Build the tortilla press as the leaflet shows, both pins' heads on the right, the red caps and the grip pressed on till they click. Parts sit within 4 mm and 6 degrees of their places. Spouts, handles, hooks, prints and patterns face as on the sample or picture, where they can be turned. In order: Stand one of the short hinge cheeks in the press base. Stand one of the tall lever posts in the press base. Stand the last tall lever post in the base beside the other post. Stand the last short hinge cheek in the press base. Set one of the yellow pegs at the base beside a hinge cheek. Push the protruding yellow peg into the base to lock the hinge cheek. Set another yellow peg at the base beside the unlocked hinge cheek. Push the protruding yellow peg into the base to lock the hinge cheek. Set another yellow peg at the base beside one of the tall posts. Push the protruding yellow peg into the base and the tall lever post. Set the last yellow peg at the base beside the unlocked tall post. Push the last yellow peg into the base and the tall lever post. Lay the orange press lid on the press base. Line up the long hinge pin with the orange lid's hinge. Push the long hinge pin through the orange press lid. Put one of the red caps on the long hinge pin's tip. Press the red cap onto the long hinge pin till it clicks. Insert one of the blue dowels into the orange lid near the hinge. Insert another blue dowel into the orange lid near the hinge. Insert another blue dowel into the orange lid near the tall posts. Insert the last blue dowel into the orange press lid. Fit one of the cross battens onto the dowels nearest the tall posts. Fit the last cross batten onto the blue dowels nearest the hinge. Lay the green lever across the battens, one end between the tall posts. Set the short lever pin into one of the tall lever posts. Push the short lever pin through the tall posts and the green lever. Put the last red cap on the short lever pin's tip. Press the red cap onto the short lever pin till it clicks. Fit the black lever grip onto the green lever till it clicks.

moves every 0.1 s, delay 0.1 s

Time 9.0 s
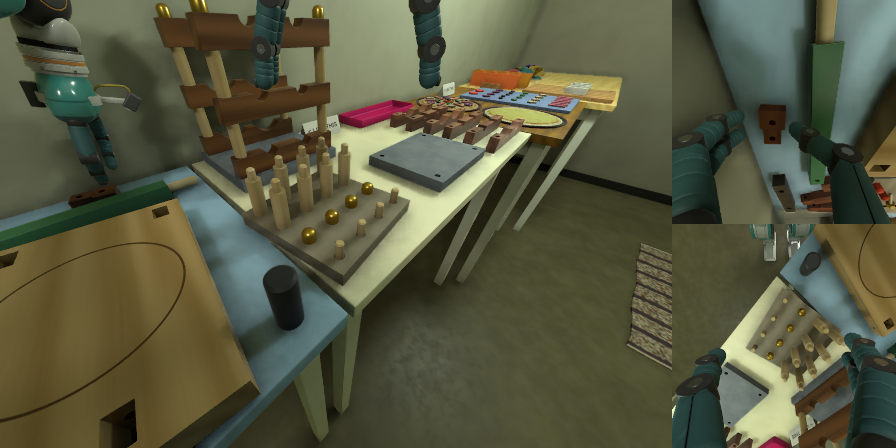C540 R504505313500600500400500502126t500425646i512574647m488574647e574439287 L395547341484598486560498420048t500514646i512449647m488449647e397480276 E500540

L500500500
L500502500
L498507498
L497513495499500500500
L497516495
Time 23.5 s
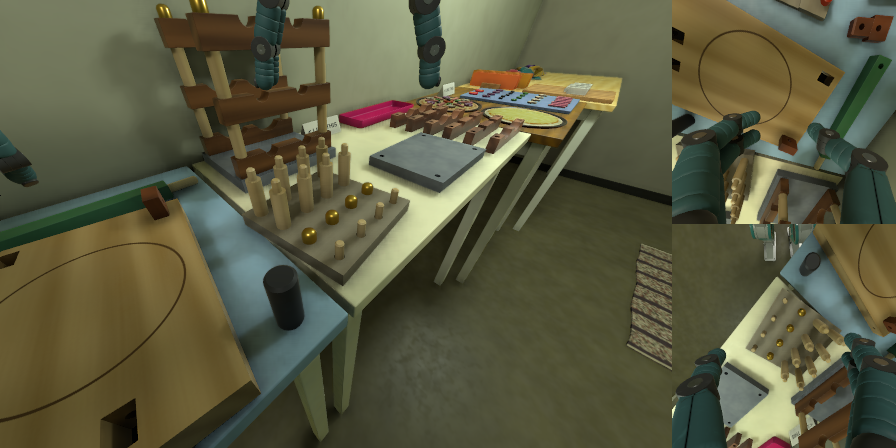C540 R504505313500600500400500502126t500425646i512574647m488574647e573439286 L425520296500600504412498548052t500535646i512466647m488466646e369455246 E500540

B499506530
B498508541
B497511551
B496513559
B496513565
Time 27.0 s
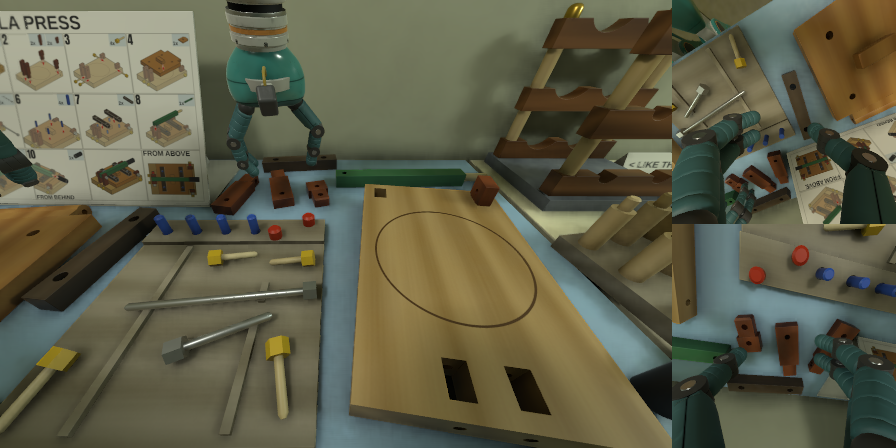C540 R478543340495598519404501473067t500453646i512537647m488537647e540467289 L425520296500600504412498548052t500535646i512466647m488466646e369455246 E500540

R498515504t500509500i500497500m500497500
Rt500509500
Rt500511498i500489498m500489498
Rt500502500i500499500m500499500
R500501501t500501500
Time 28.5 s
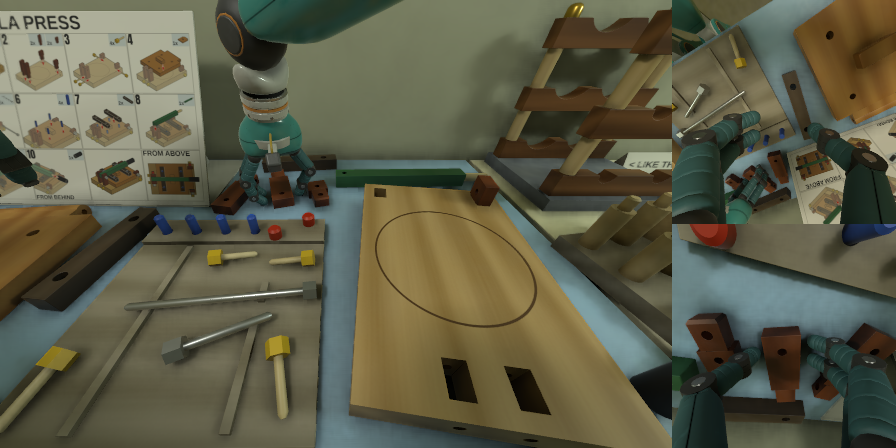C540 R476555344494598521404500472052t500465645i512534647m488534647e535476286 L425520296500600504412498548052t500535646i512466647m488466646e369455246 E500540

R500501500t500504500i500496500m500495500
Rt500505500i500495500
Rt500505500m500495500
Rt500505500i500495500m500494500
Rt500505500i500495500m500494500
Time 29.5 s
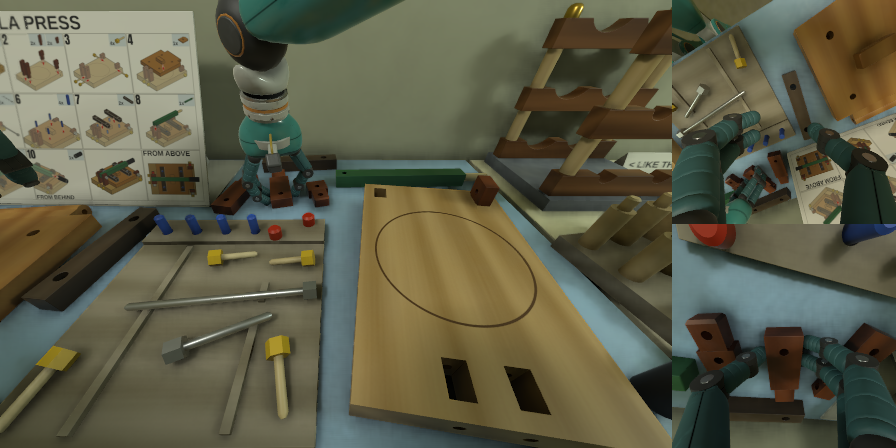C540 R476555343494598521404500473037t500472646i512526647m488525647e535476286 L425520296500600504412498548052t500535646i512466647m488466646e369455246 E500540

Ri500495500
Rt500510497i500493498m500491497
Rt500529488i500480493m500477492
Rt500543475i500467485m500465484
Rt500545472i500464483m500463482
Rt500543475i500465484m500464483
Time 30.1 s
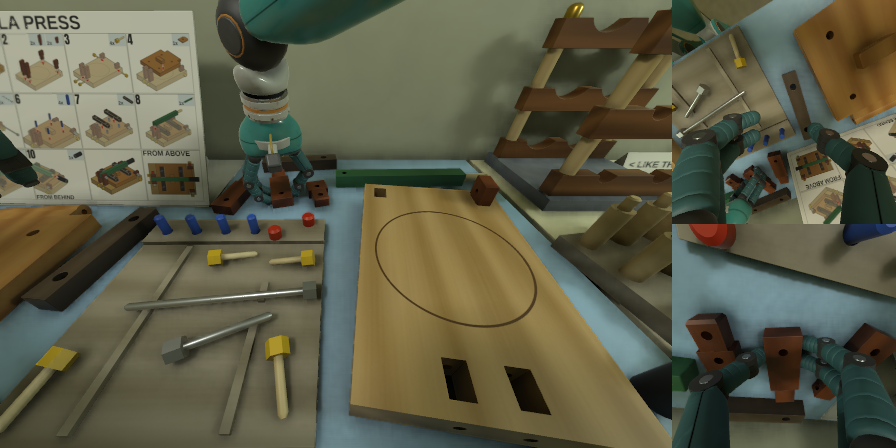C540 R476555343494598521404500473032t500475644i512524646m488523646e535477286 L425520296500600504412498548052t500535646i512466647m488466646e369455246 E500540

Rt500537480i500469487m500467486
Rt500532485i500473490m500472489
hold
R500499500
R500491500
R500481501
R500470501
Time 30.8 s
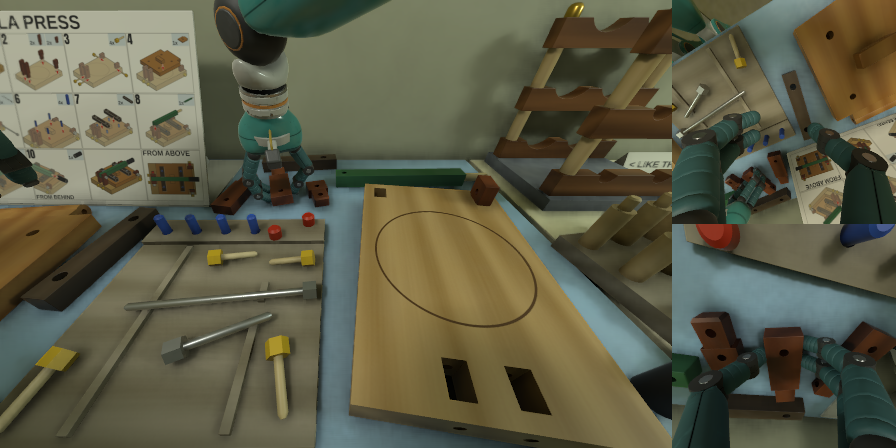C540 R476549344494598521404500473032t500475644i512524646m488524646e536474287 L425520296500600504412498548052t500535646i512466647m488466646e369455246 E500540

R500464500e507475505
R500468500t500536481i500469487m500468486e505477504
R500477500t500540478i500466485m500465484
R499489500t500543474i500463482m500462481
R500496501
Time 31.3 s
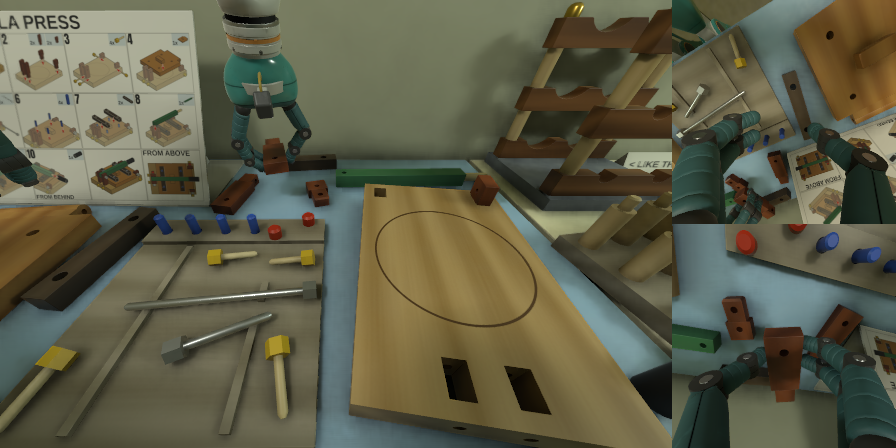C540 R476537344494598521404500473031t500476644i512524646m488524646e538465288 L425520296500600504412498548052t500535646i512466647m488466646e369455246 E500540

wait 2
B500499499
B500497490
B500492473
B500487456
B499483445
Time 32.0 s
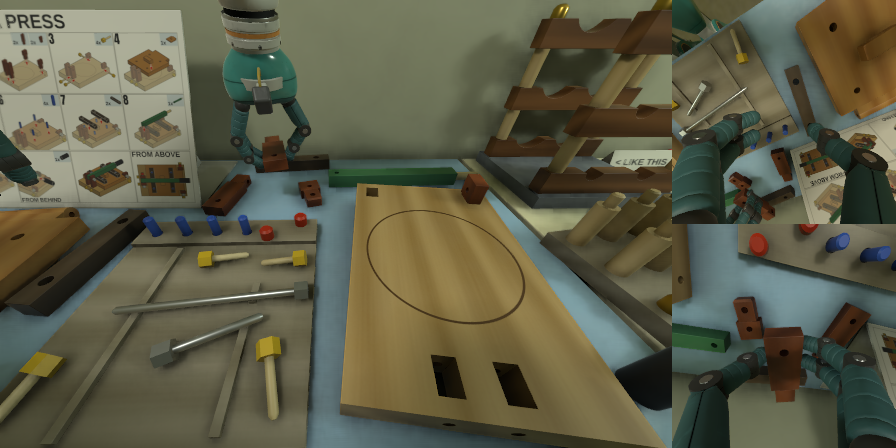C540 R476537344495598521404501473031t500476644i512524646m488523646e542465288 L425520296500600504412498548052t500535646i512466647m488466646e371455249 E500540

Rt500539479i500467485m500465484 B499482440
Rt500534483i500471488m500469487 B499483443
Rt500532485i500473489m500471488 B500487454
B500492471
B500497489
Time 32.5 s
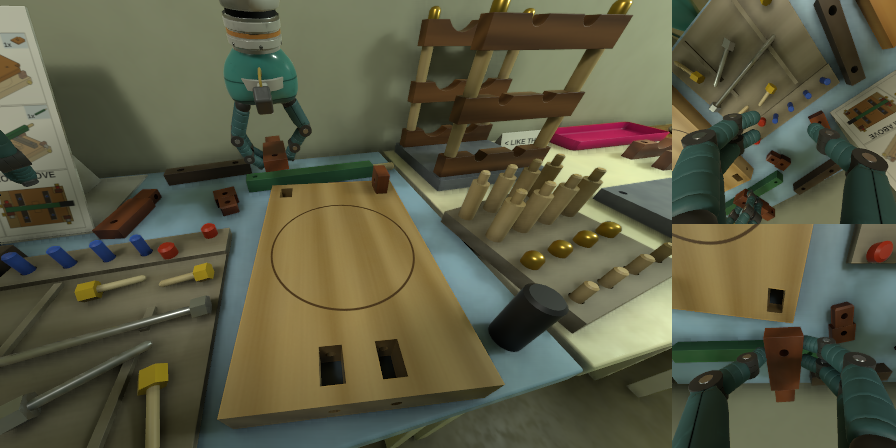C540 R476537344494598521404500473032t500475644i512524646m488524646e539465288 L425520296500600504412498548052t500535646i512466647m488466646e369455247 E500540

hold
hold
hold
hold
hold
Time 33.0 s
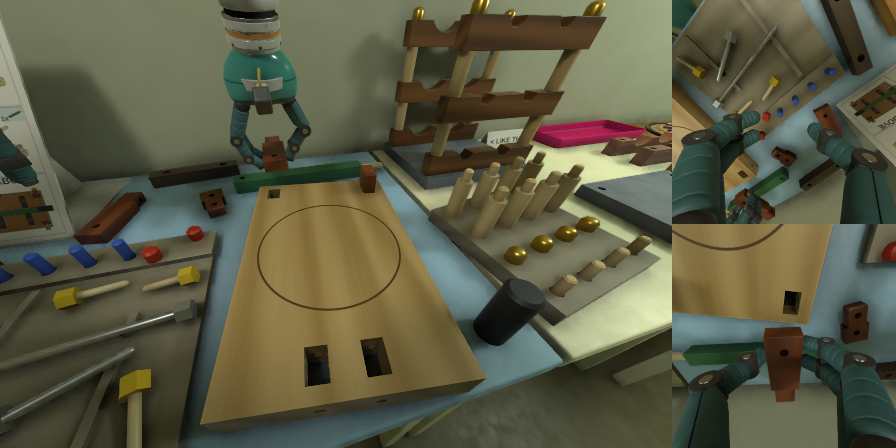C540 R476537344494598521404500473032t500475644i512524646m488524646e538465288 L425520296500600504412498548052t500535646i512466647m488466646e369455246 E500540

hold
R501499498
R506496488500502502500
R512493476499506506500
R518490467496512513500
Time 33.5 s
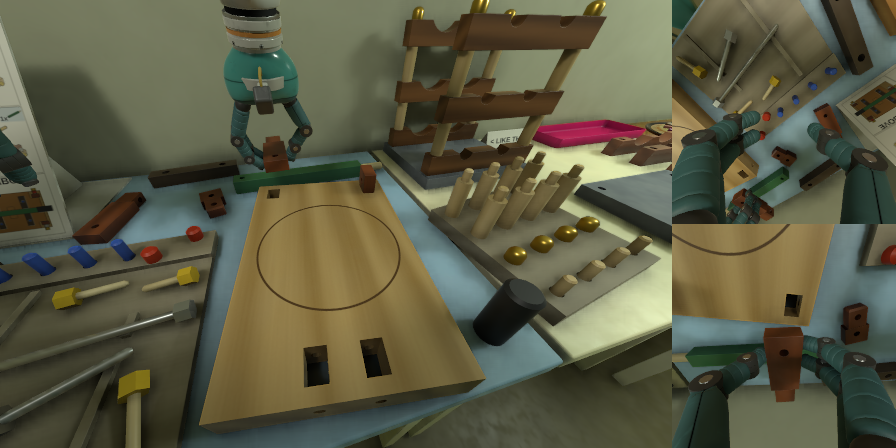C540 R479536338491597521403496477032t500475644i512524646m488524646e547462290 L425520296500600504412498548052t500535646i512466647m488466646e369455246 E500540

R521488461493519520500t500536482i500469487m500468486
R522487459489523524500t500540478i500466484m500464483e572495497
R522488459485525527500t500543474i500463481m500461480e572502490
R522489460482526528500m500461481
R521490462479526527500
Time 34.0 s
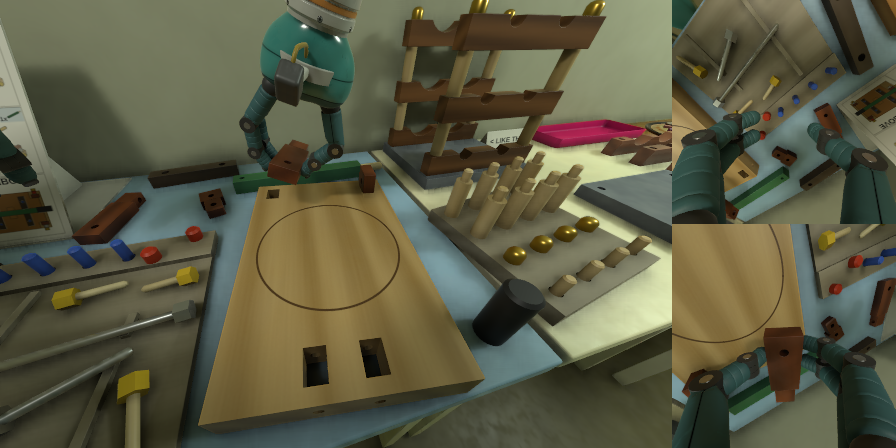C540 R489530318460591514411458517031t500476644i512524646m488523646e585461287 L425520296500600504412498548052t500535646i512466647m488466646e369455246 E500540

R520490464476525527500i500463482
R519490465474522526500
R519491466471520525500e548522467
R519492465469518524500e544523464
R519491464468515523500
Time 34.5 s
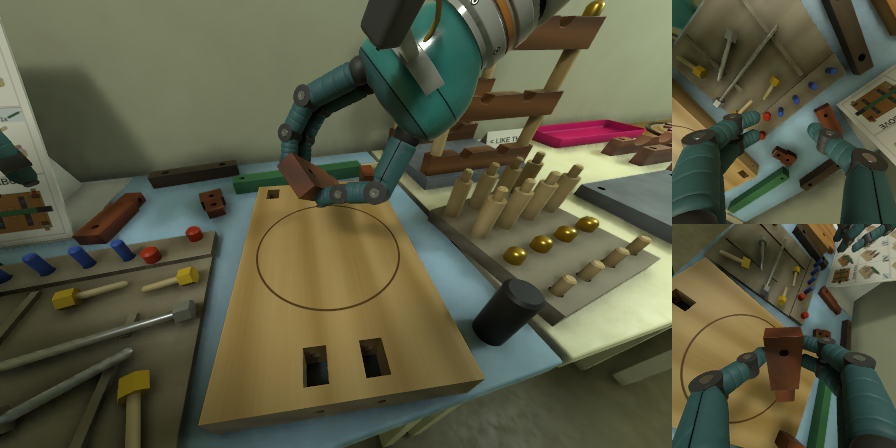C540 R499524296421561500461449577031t500476644i512524646m488523646e613473270 L425520296500600504412498548052t500535646i512466647m488466646e369455246 E500540

R520491462467513522500
R522492458466510521500
R524494453466507520500
R520502459473504515500
R513514473485501509500
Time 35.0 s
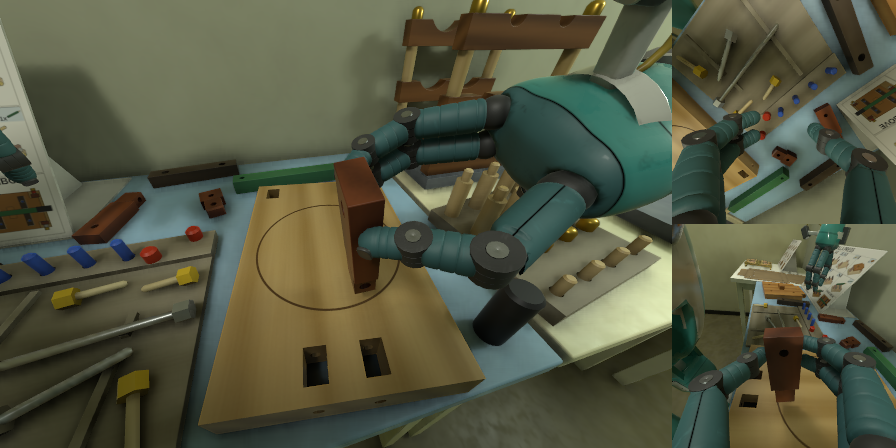C540 R509520275404528491488491599031t500476644i512524646m488523646e630490243 L425520296500600504412498548052t500535646i512466647m488466646e369454246 E500540

R506515486494500504500
Rt500540477i500465483m500463482
R500502499499499500500t500536482i500469486m500467485
Rt500531486i500473489m500471488
hold
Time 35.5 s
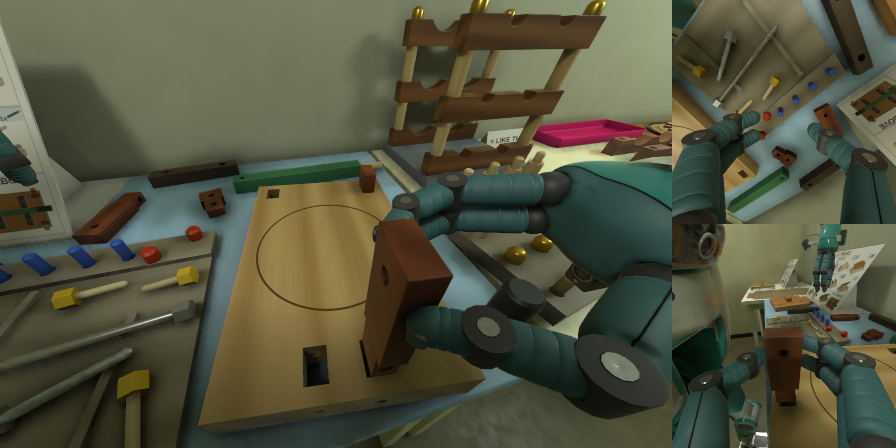C540 R512525269403522488488500599031t500475644i512524646m488523646e630495238 L425520296500600504412498548052t500535646i512466647m488466646e369454246 E500540

R499502501501501500500
R498506501503502499500
R498509501503502499500
R499510500
R500512500
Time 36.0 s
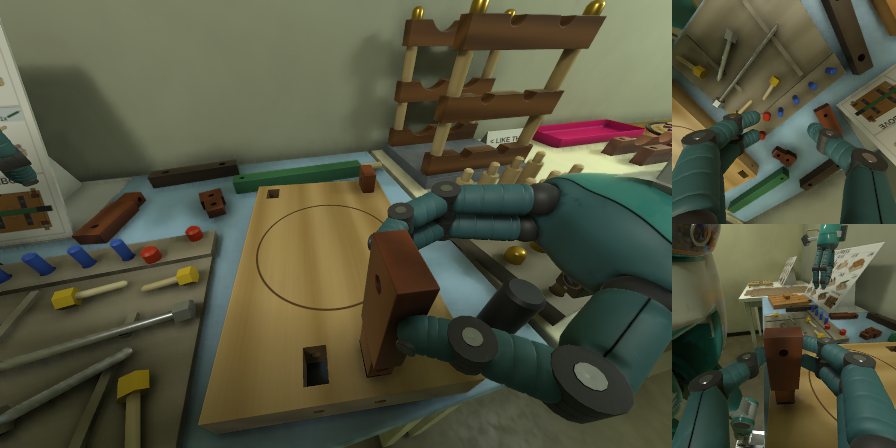C540 R511528270403523491491497600032t500475644i512524646m488523646e630497237 L425520296500600504412498548052t500535646i512466647m488466646e369454246 E500540

R501514500e498504500
R501517500t500536483i500469487m500468486e497505500
R500517501t500540478i500466484m500464483e497508499
R500517500t500543474i500463481m500461480
R500518500
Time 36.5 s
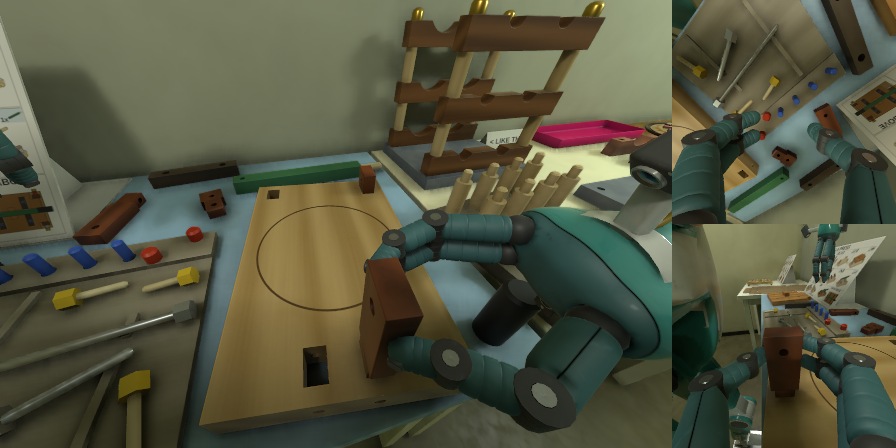C540 R511535270403522491490497599031t500475644i512524646m488523646e628500237 L425520296500600504412498548052t500535646i512466647m488466646e369455246 E500540

R500514500t500543475
Rt500543473i500464483m500462482
hold
hold
Lt500504500i500501500m500501500
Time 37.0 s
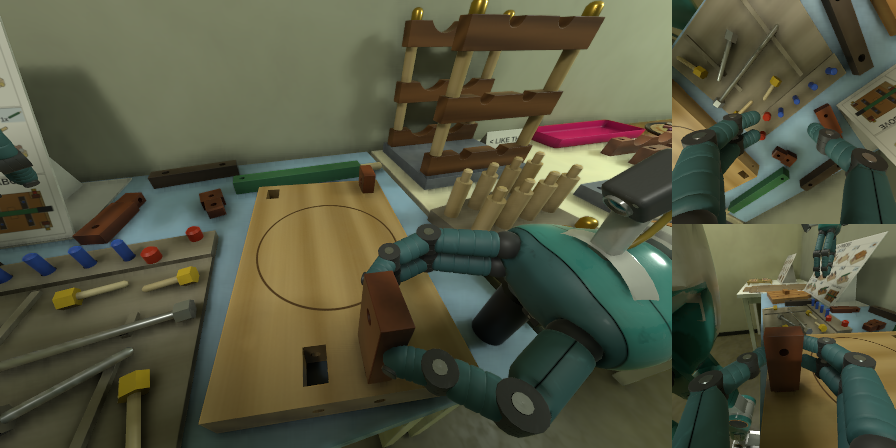C540 R511536270403522491490497599031t500476644i512524646m488523646e628502236 L425520296500600504412498548052t500535646i512466647m488466646e369455246 E500540

Lt500508500i500503501m500503501
Lt500508500
Lt500508500i500503501m500503501
Lt500508500i500503501m500503501
Lt500508500i500503501m500503501
Lt500508500i500504501m500503501
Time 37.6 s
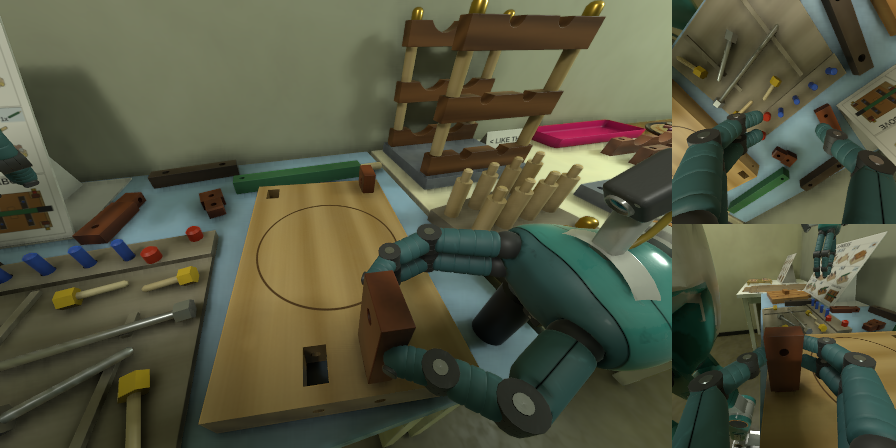C540 R511536270403522491490497599031t500476644i512524646m488523646e628502236 L425520296500600504412498548060t500547646i512470648m488470648e369455246 E500540

Lt500506499i500505500m500504500
Lt500505500i500505500m500504500
Lt500504500i500506499m500505500
Li500505499m500505500
Lt500503500i500505499m500505500
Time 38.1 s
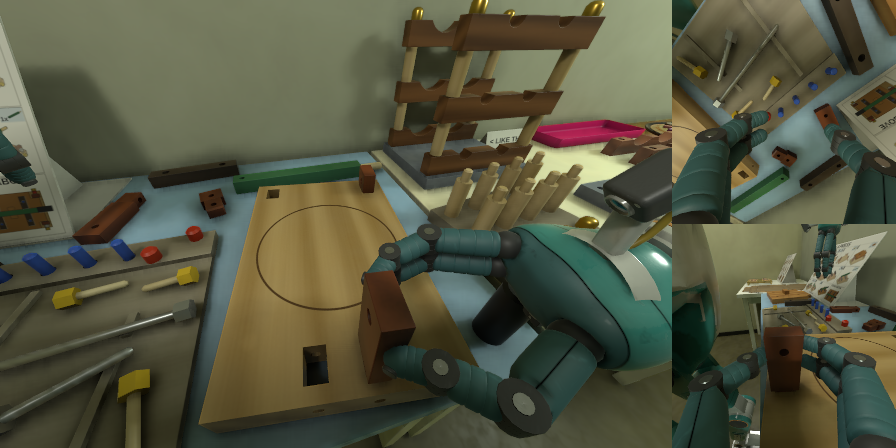C540 R511536270403522491490497599031t500476644i512524646m488523646e628502236 L425520296500600504412498548063t500555645i512477648m488475648e369455246 E500540

Lt500503500i500505500m500505500
Rt500535482i500471488m500470488 L499501502t500503500m500505499
R501505500t500513496i500490497m500489497 L497505509500499500500i500504500m500505499
R501502500t500499500i500501500m500501500 L494511519500497500500i500505499m500505499
R500501501t500498500i500502500m500502500 L490517530501489501500i500505499m500505500
